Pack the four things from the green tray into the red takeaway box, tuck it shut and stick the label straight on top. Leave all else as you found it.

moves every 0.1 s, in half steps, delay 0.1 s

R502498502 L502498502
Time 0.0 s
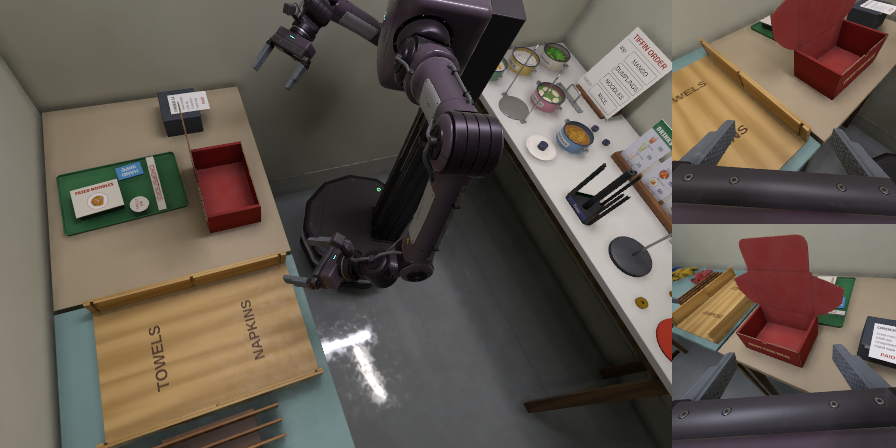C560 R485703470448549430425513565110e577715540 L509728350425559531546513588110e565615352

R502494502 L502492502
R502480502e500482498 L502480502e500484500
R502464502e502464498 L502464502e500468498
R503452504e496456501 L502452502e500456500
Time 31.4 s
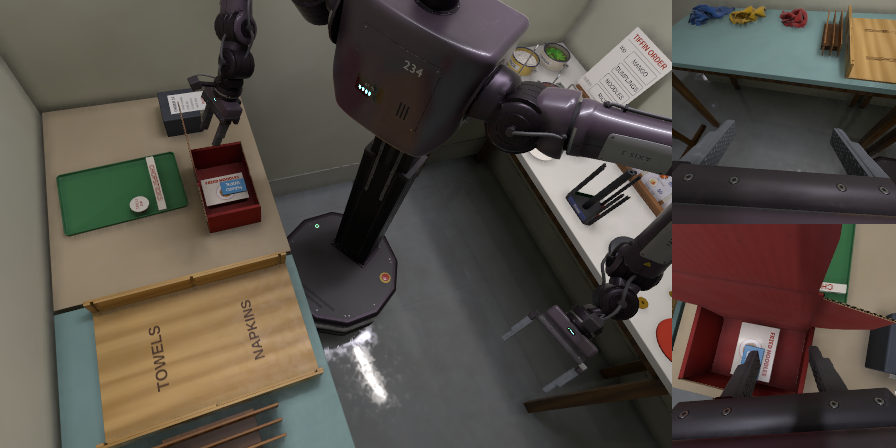C560 R446723435466589469439505579056e472603507 L628709289434559454451513586110e656597337

R453442555492466503500
R449452543492466503500
R442466526492466503497
R433480510492466501500
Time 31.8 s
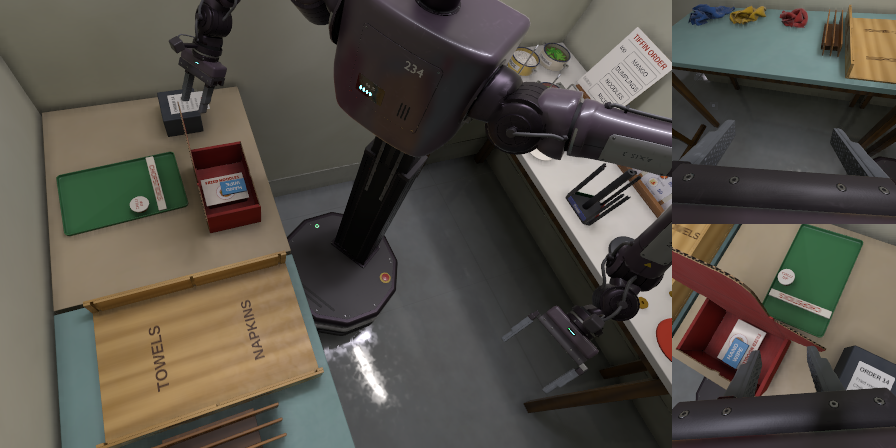C560 R436710447474586457420506560052e487590509 L628710289434559454451512586110e656597337

R426498493492466501500
R421514475492466503500
R425526464492464503496
R434538461492466503500
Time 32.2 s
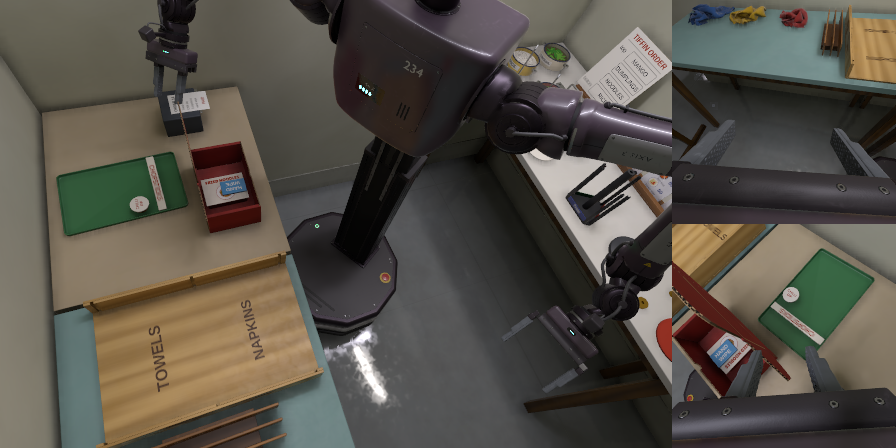C560 R420709445486583446407507536049e476595507 L628709289434559454451512586110e656597337

R448550458493466505500
R464562457493466505500
R479572459492466503497
R493582461492466503500
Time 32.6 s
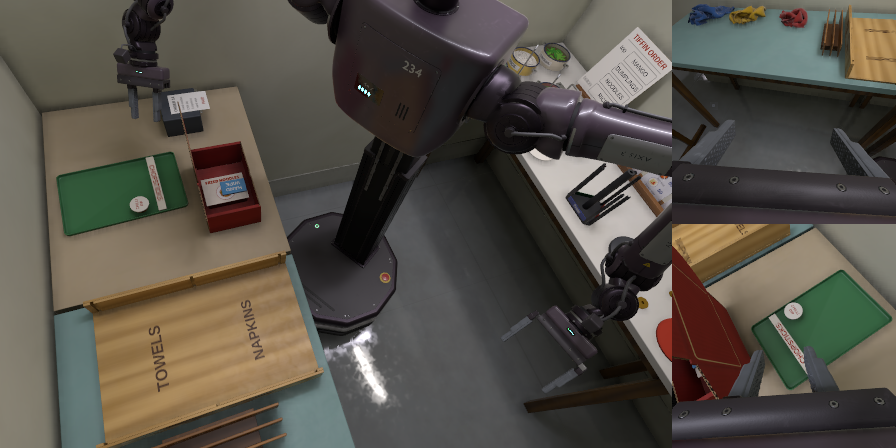C560 R408720436499579439401506509045e459608499 L628709289434559454451512586110e656597337

R501590461493466505500
R503592461495466505500
R505592461495466505496
R505592461493466505500
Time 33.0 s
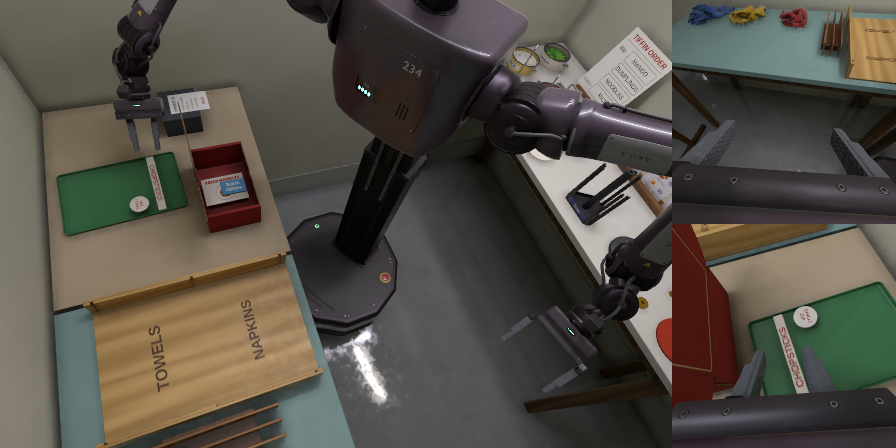C560 R407740427515576437402503481042e447626488 L628709289434559454451512586110e656597337

R505568471494476503500
R504530487498490502500
R500504500500498502500
hold
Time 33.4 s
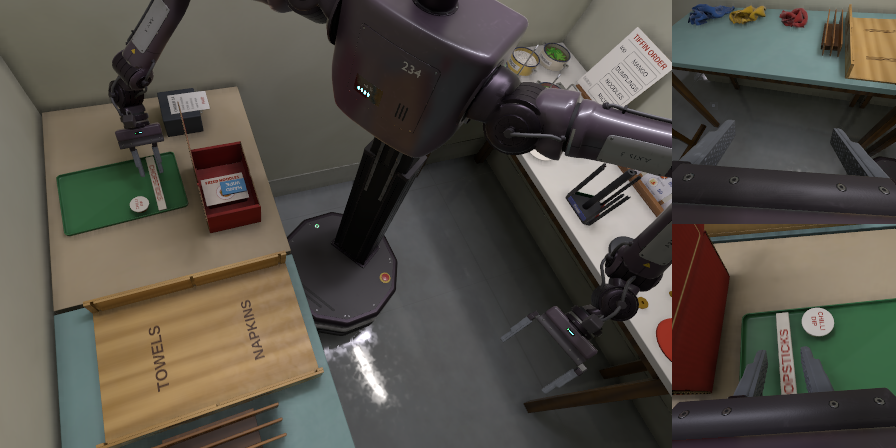C560 R408754420525574437407500464038e443641476 L627709288434559454451512586110e656597337

hold
R505530491
R508560478502498500500
R510556478
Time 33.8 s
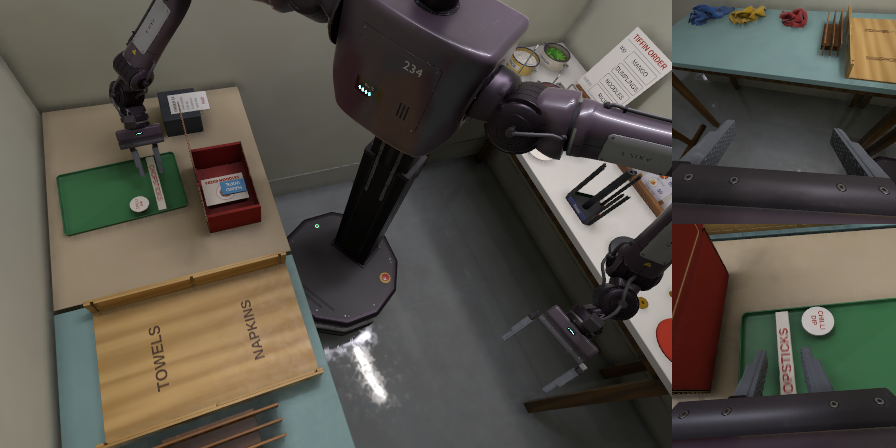C560 R408757419524574437407500464038e443643475 L628709289434559454451513586110e656597337

R504534487500500500462
R503518495
R504508501
hold
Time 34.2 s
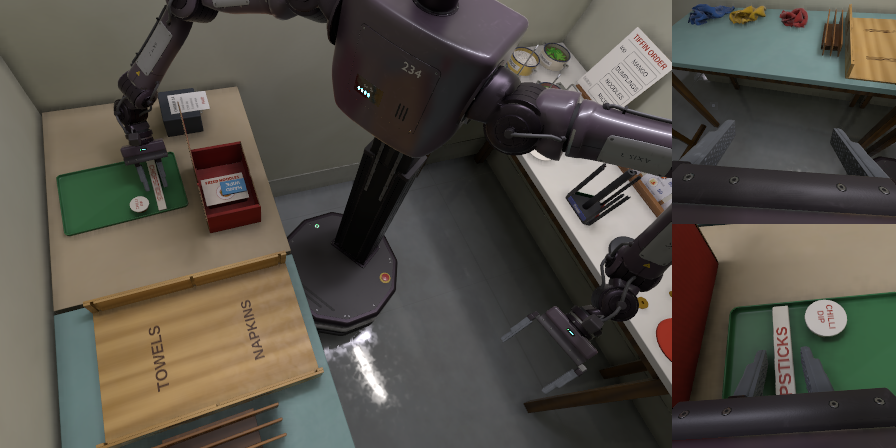C560 R409766416526574438407501463038e443651469 L627709288434559454451512586110e656597337

hold
R500500500
hold
hold
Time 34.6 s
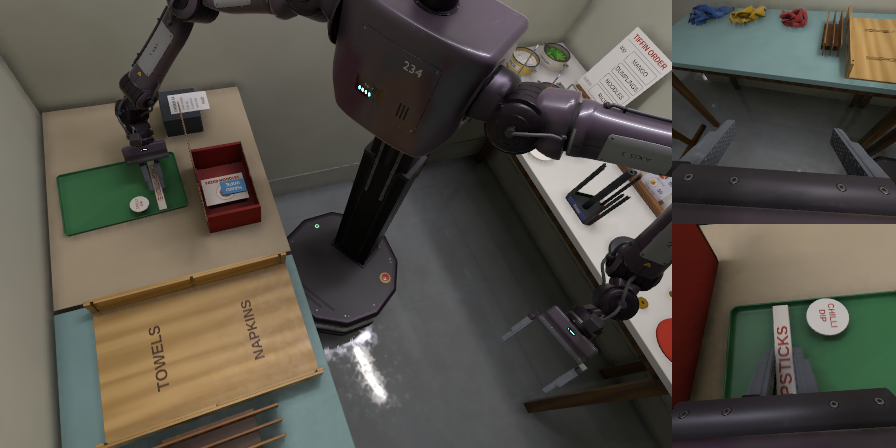C560 R409766416525574438407500463020e443651469 L628709289434559454451513586110e656597337

hold
hold
R503468504
R501436508
R500420526
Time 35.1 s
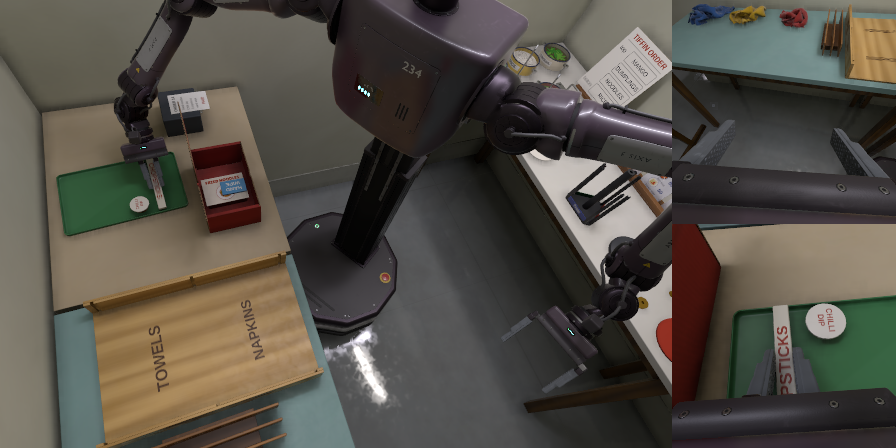C560 R409762416525574438407500463020e443649470 L628709289434559454451512586110e656597337

R502416544500500500500
R502412557
R500412561
R501412563498500498500
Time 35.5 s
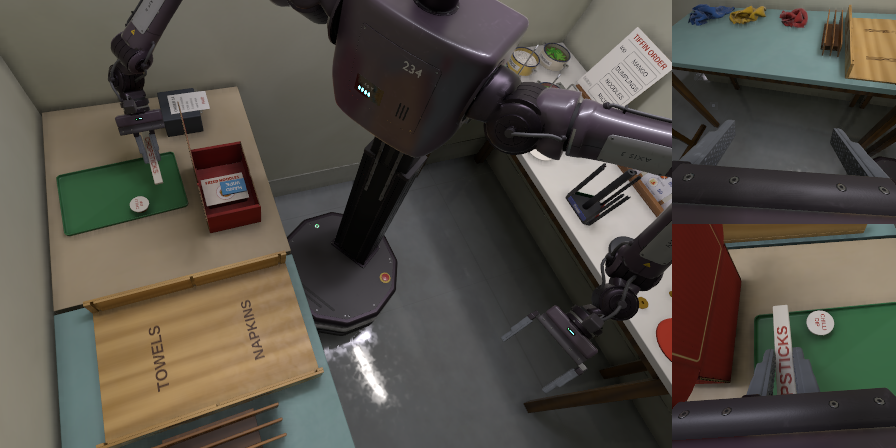C560 R409743426524575438407500463020e444632483 L628709289434559454451513586110e656597337

R500412561
R500412561500502500500
R503414562e539450540
R507416562e541456538
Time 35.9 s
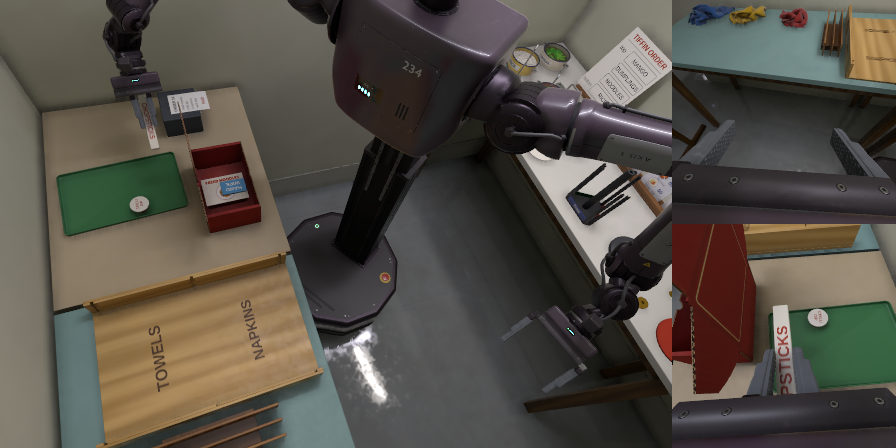C560 R409724440523575438406500465020e451618493 L628709289434559454451513586110e656597337

R512424559
R528438556500500498500
R543452551
R563470546
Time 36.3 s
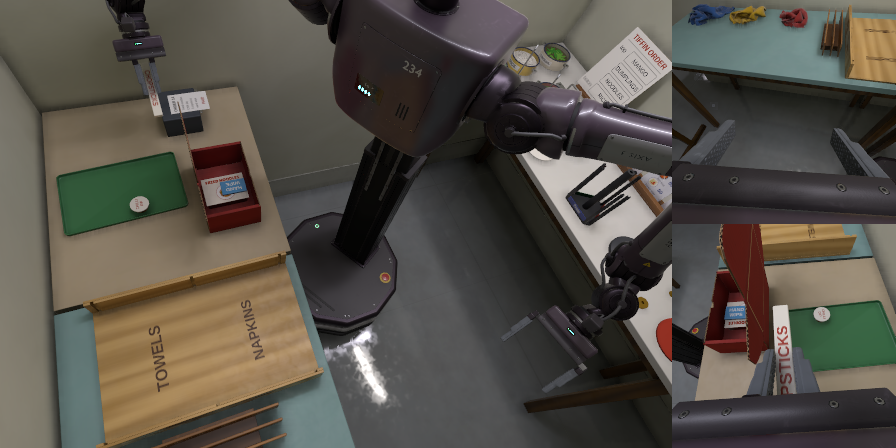C560 R413708453523575438406500465020e461607501 L628709289434559454451513586110e656597337

R580486539
R588500527e555474525
R588512515500502500500
R581524496
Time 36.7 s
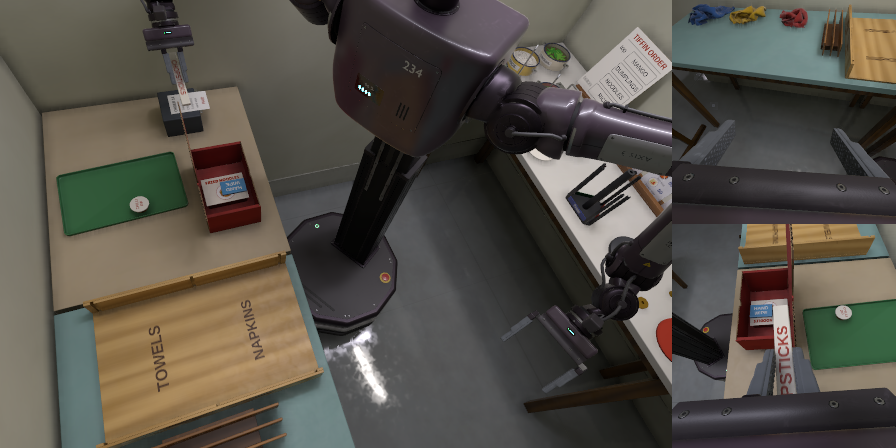C560 R431706460523575438406500465020e473599507 L628709289434559454451513586110e656597337

R571532476
R559542451
R550548435
R544552427500502498500e480538503
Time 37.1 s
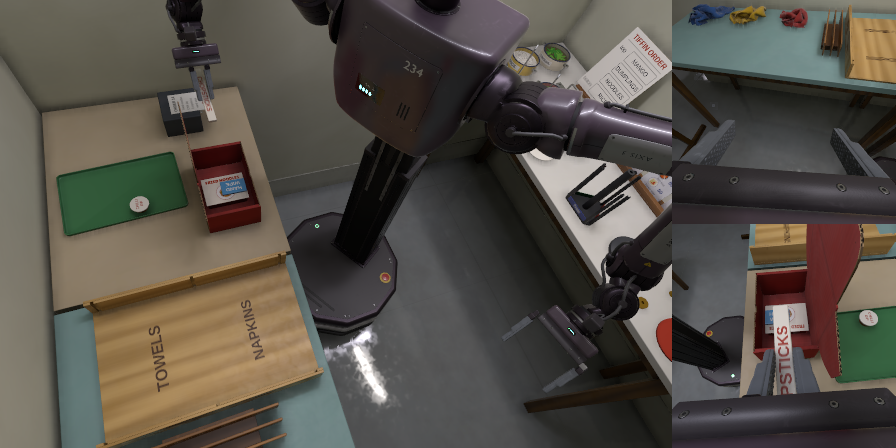C560 R446714452523575437406500466020e478599509 L628709289434559454451512586110e656597337

R542554424
R544554423
R546554423
R544554423500502502500
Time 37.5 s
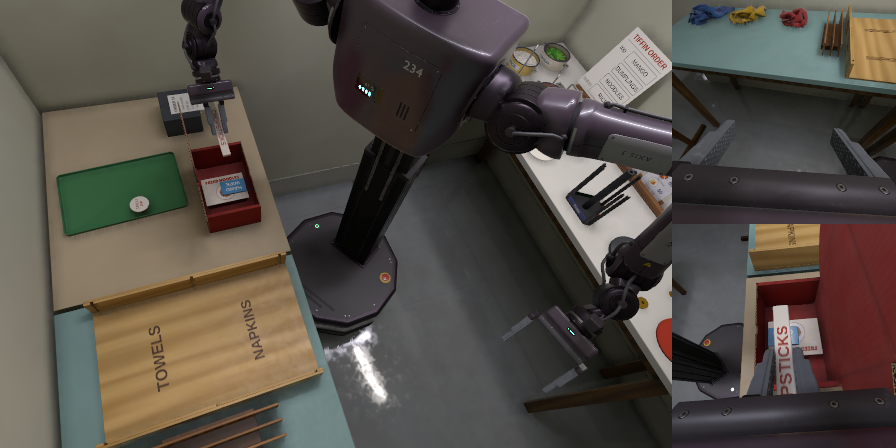C560 R456727435523574437406501466020e471608508 L628709289434559454451512586110e656597337

R543554421
R544554423e427548442
R540550428
R525530459
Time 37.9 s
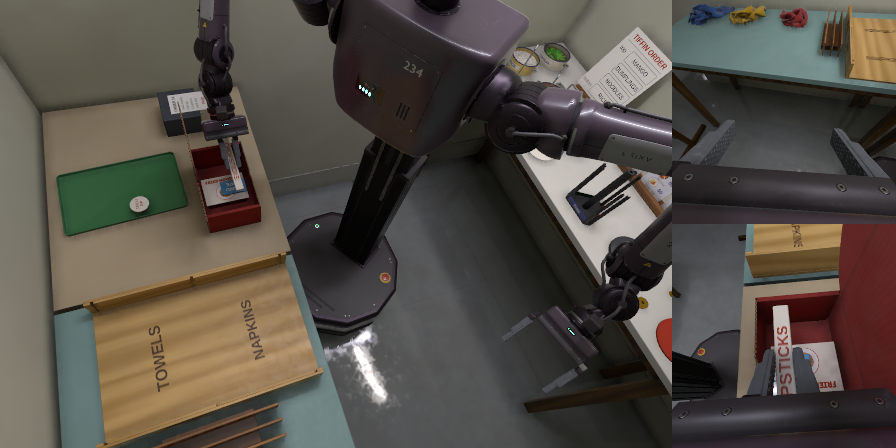C560 R466739417522575437406500467020e456618498 L628709289434559454451512586110e656597337

R508508488
hold
hold
hold
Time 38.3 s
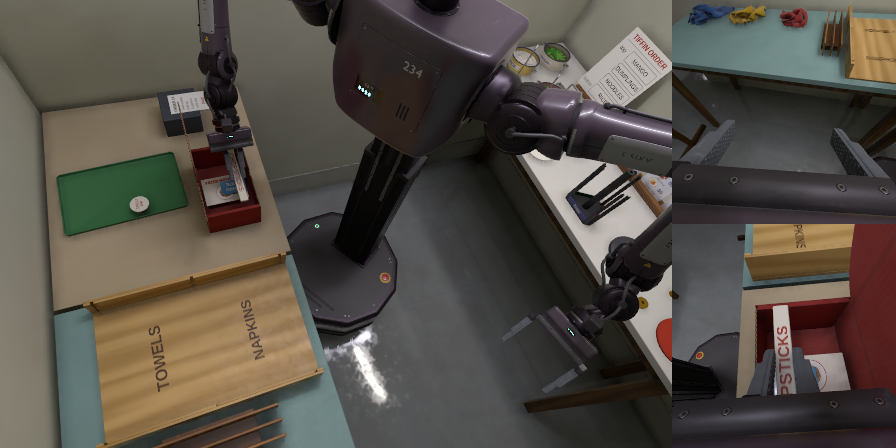C560 R468741413522575437406500467020e451622493 L628709289434559454451512586110e656597337

hold
R498500500
R498500500
hold
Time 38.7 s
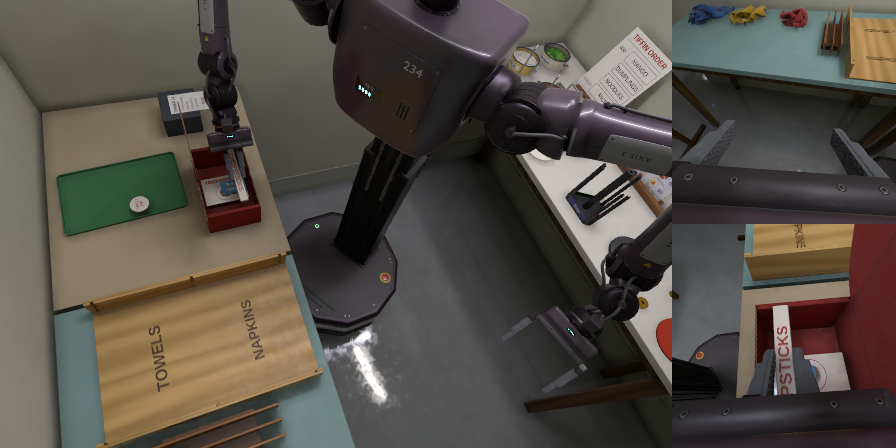C560 R467742413522575437406500467020e451623493 L628710289434559454451512586110e656597337

hold
hold
R501518504
R499536506498502500500
R499546504
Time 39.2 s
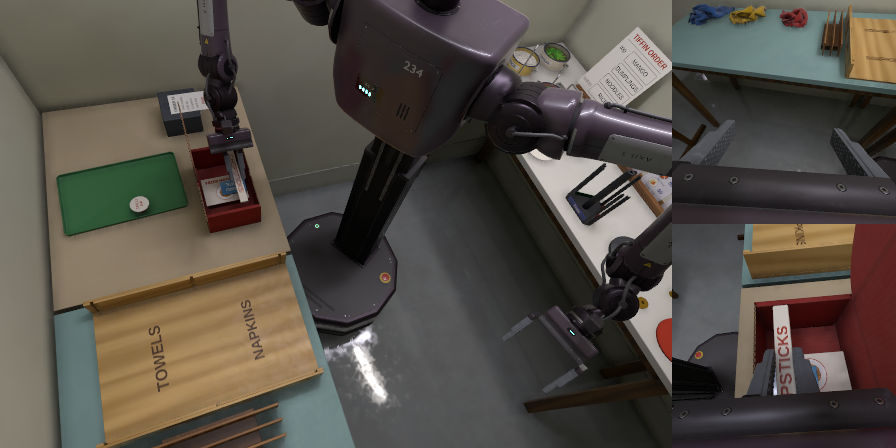C560 R467744414522574437406500467020e450624492 L628710289434559454451512586110e656597337

R500550502
R500546502
R501538504500500500510
R501524504
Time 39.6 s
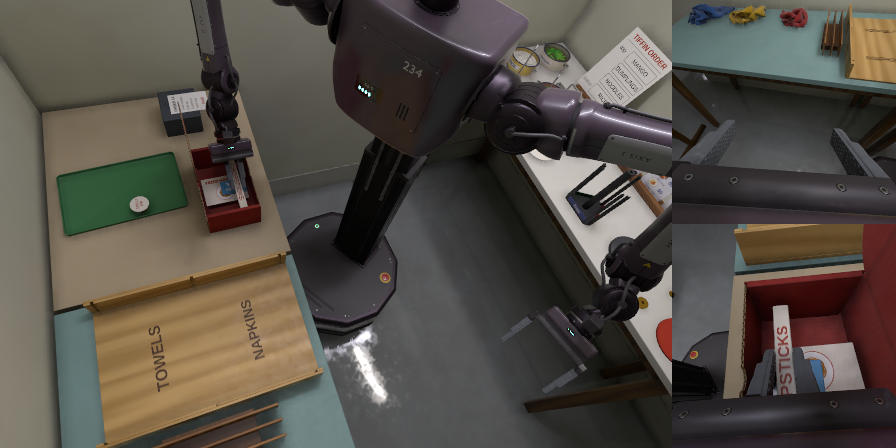C560 R467755413522574436405500468020e445631485 L628709289434559454451512586110e656597337

R500510502
hold
hold
hold
hold
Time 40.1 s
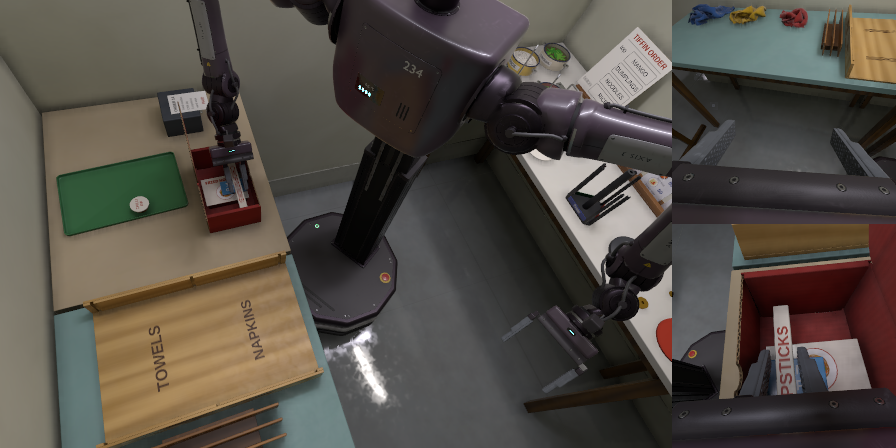C560 R467757414522574436405500468030e444634482 L628709289434559454451512586110e656597337

hold
hold
R501500504
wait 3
R498460511
R494422521
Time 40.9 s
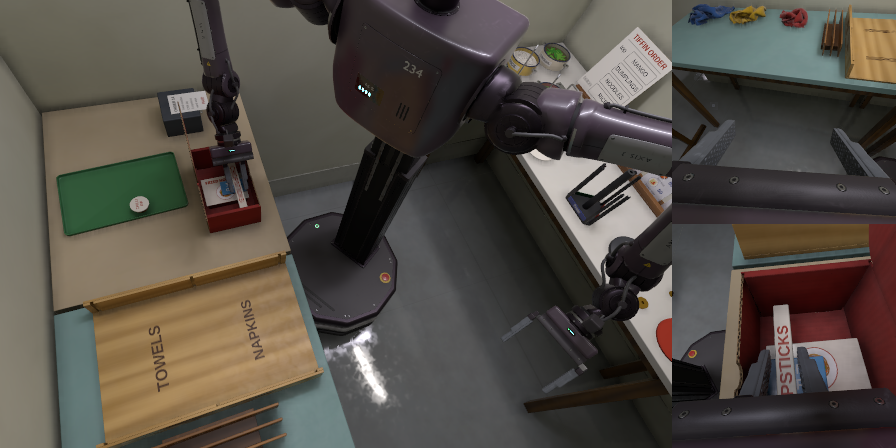C560 R467756414522574437405500468030e444634482 L628710289434559454451512586110e656597337

R487412533
R481420544500500500504
R473426555e556428551
R467432565500498498507e556432541
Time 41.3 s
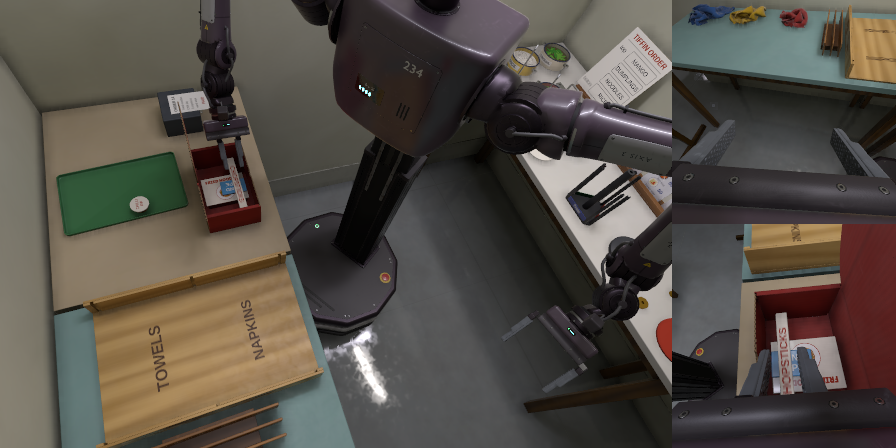C560 R463738422521574437405499468030e455618497 L628709289434559454451512586110e656597337

R463434567
R463432567498500500503
R465434569
R463434567
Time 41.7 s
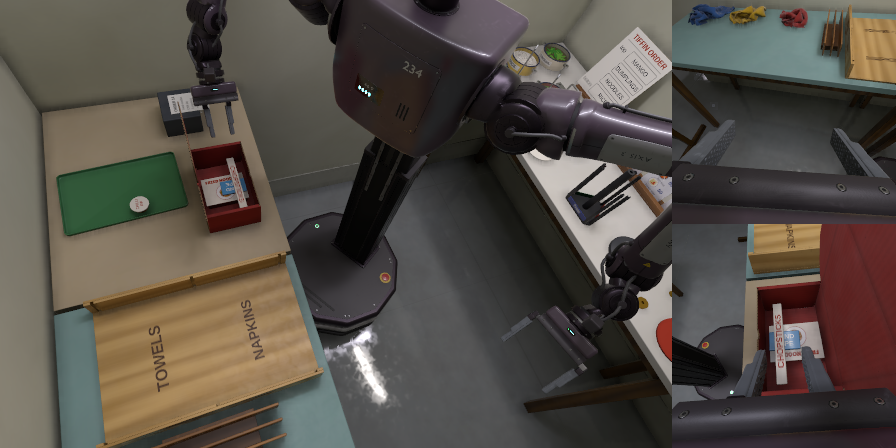C560 R455723437521574436405500468040e468604505 L628709289434559454451512586110e656597337

R457440558
R451446547500498498505e525472502
R441456533e510488500
R430464516500500500503
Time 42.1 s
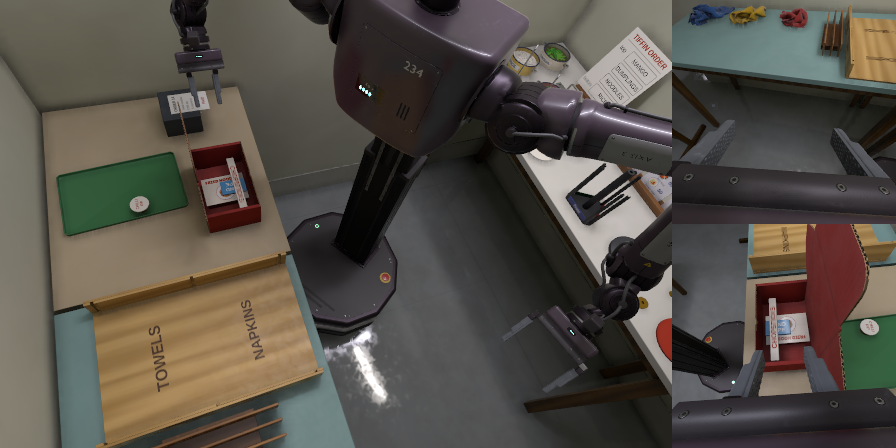C560 R446710449522574437405500467045e476594506 L628709289434559454451512586110e656597337

R423476499
R416486486
R414498474
R419508465500500500505
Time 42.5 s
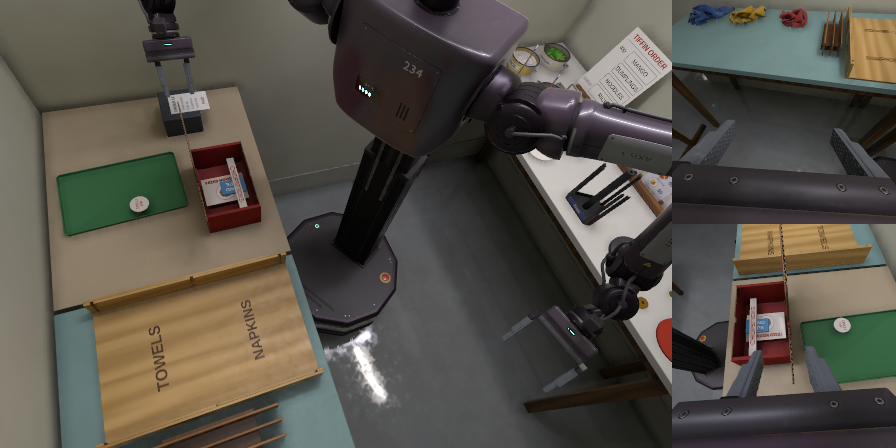C560 R428705447522574437405500467048e472596505 L628709289434559454451512586110e656597337

R430522457
R441534453500500500503
R455548451
R464558447
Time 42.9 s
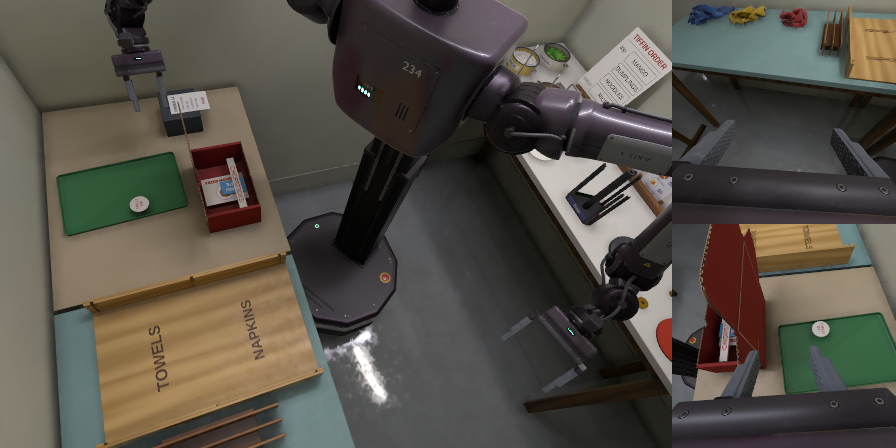C560 R413711437523574437406501467056e459606499 L628709289434559454451512586110e656597337

R474568444
R478574441500500502505
R479574439
R480574441500500502503
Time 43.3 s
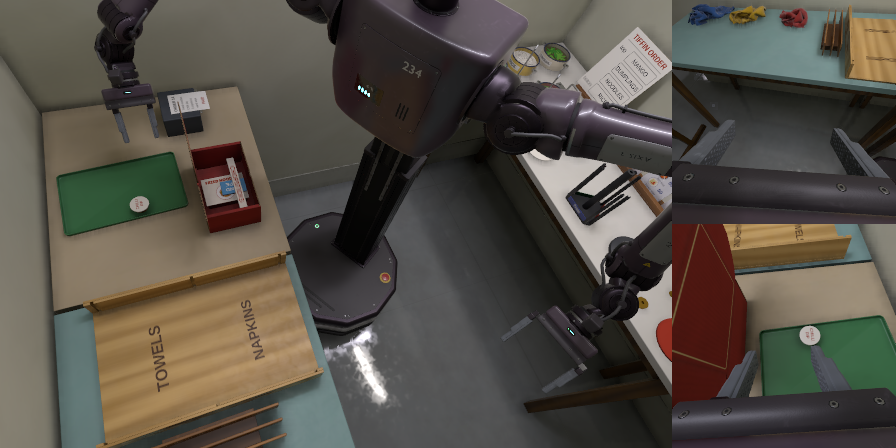C560 R406727424523574437406501467061e449620491 L628709289434559454451512586110e656597337

R480576441
R480576441
R480574441e481568428
R480568445e485560425
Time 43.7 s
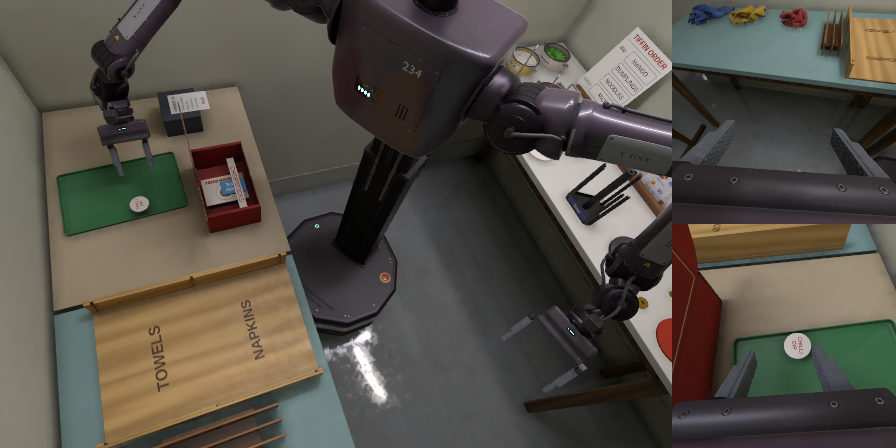C560 R402744410523574437406501467064e443637478 L628709289434559454451512586110e656597337

R488540466
R496512490500502502503
hold
R503498506
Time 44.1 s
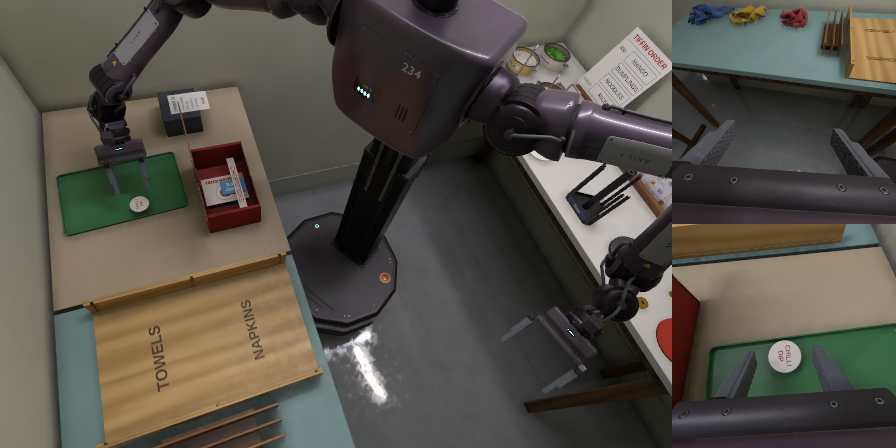C560 R399752404522574437406500467064e441646468 L627709288434559454451512586110e656597337

hold
hold
hold
hold
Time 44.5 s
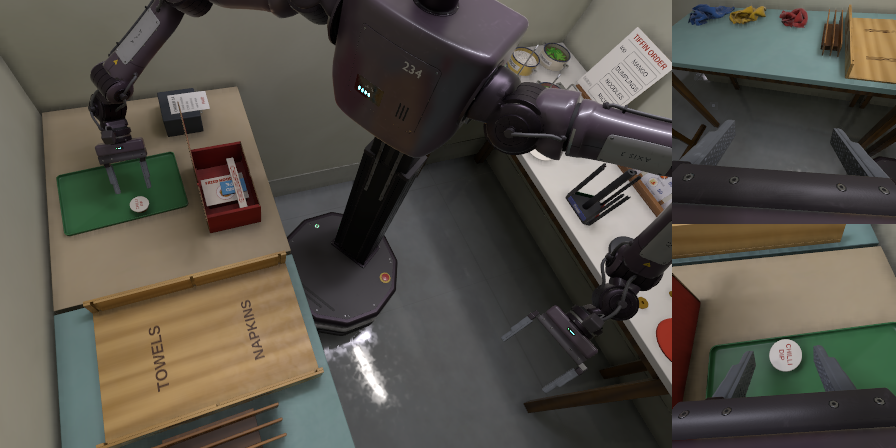C560 R399752404522574437405500467067e441646468 L628709289434559454451512586110e656597337

R505522493
R508546486
R509554482500498500500
R505546485500500500469
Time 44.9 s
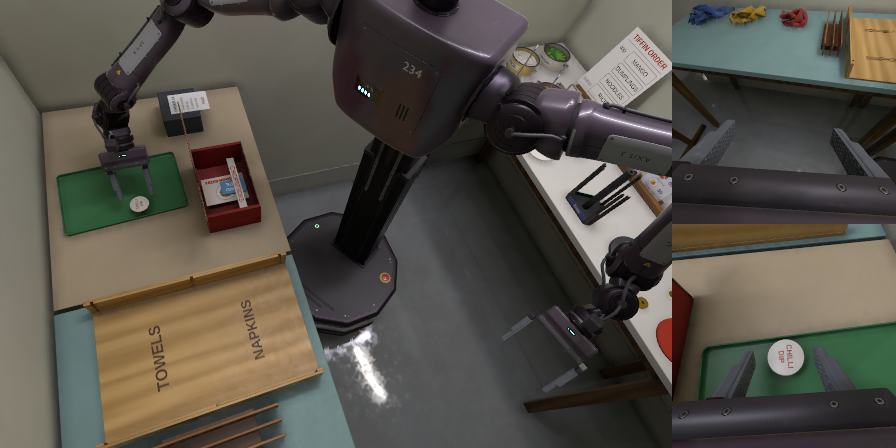C560 R400758402522574437406500467067e441650465 L628709289434559454451512586110e656597337

R504528489500500500500
R502510498
hold
R502500502
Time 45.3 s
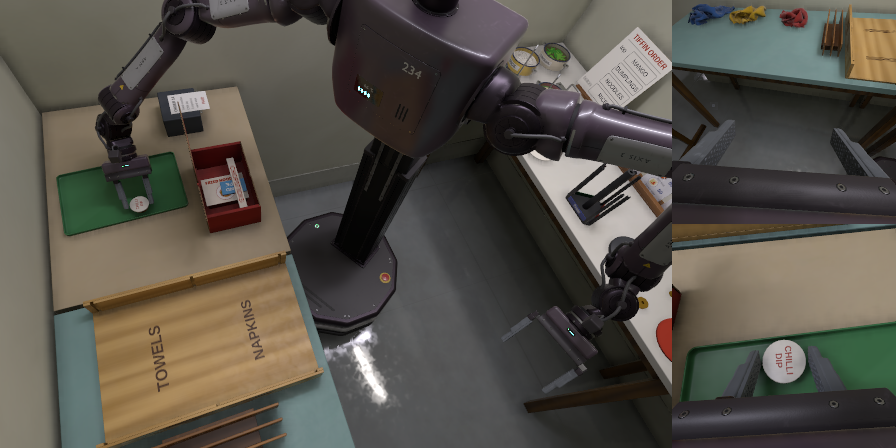C560 R401764400522574437406500467049e442655459 L628709289434559454451512586110e656597337

hold
hold
hold
hold
R503470504
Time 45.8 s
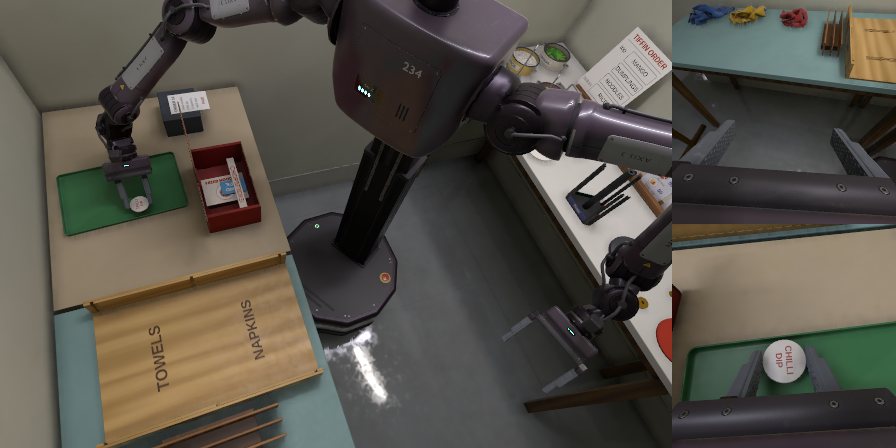C560 R401764400522574437406500467049e442656458 L628709289434559454451512586110e656597337

R502438510500504500500
R503424532500510500500
R511424551500516500500
R513422565498520500500
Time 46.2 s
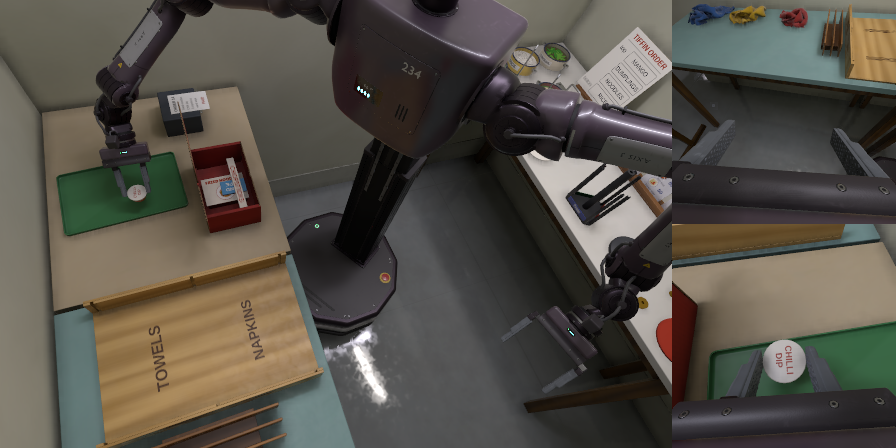C560 R402752404519575436404500472049e441646470 L628709289434559454451512586110e656597337

R514422569498522498500
R514424569498524498500
R514424569500524500500
R514424569500524500500
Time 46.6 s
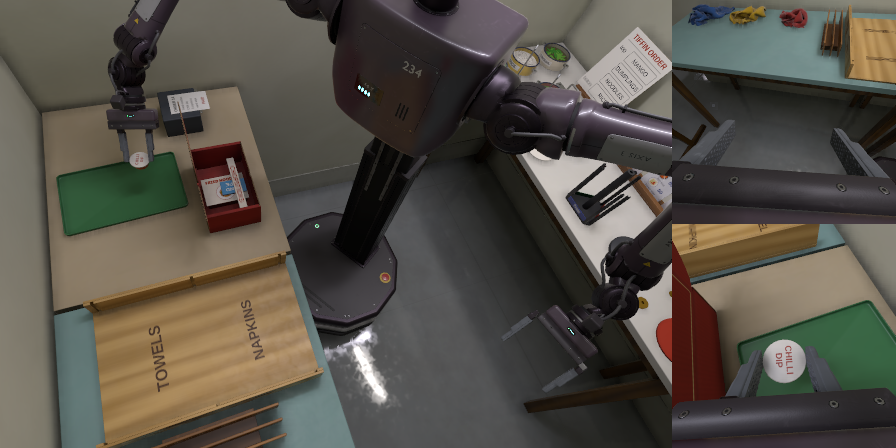C560 R404734419507575434401500490049e447626488 L628709289434559454451513586110e656597337

R514424571498524500500
R515426573498524498500
R515426573500524498500
R522432567500524500500
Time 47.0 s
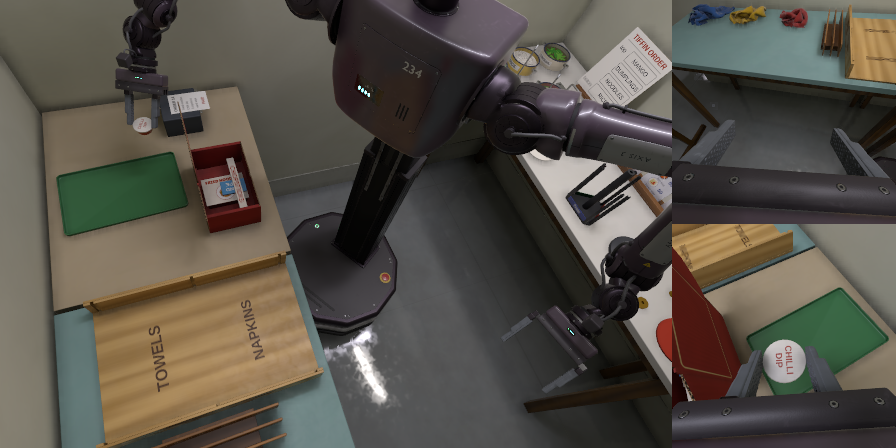C560 R407718435494575434400500509049e456606496 L628709289434559454451513586110e656597337

R531440562498524500500
R544454555498524500500e562444520
R557466547500522500500e562452516
R574482538500522500500
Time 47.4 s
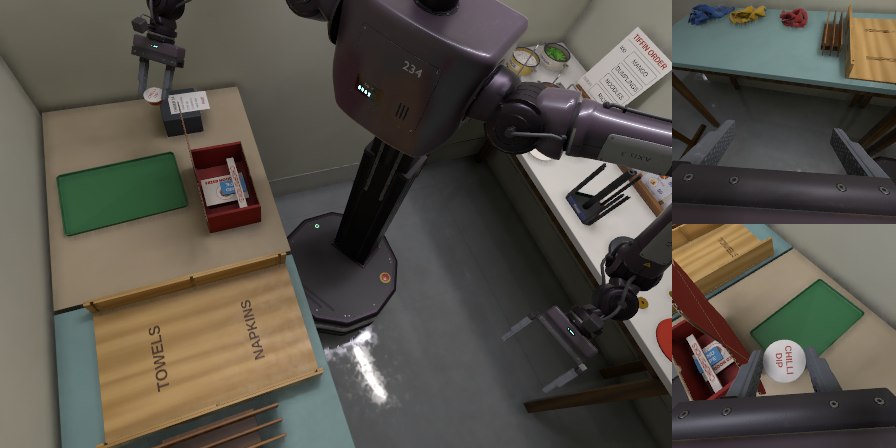C560 R415706448481574436404500528049e469590500 L628709289434559454451513586110e656597337

R584496530500524500500
R584508514500524500500
R577520499500524498500
R562530481500524498500
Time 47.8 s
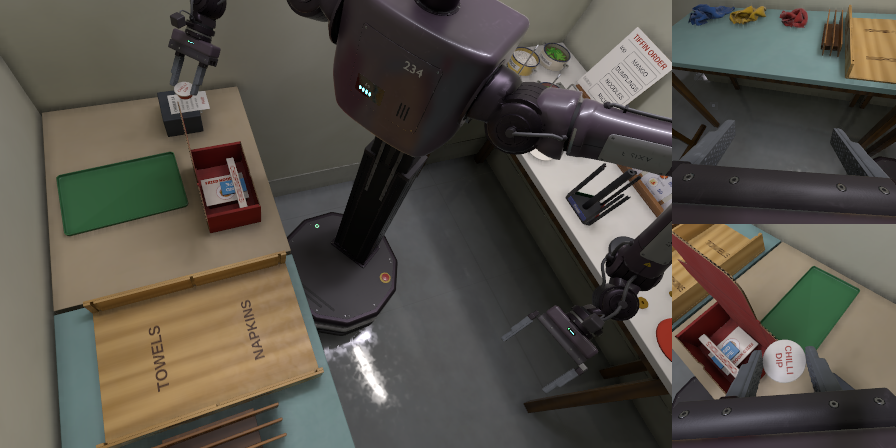C560 R433705453470574441411500545049e480582502 L628709289434559454451512586110e656597337

R549540465500524500500
R535550447500524500500e467562520
R525556433500524500500e450586517
R518560426500524500500e420600494
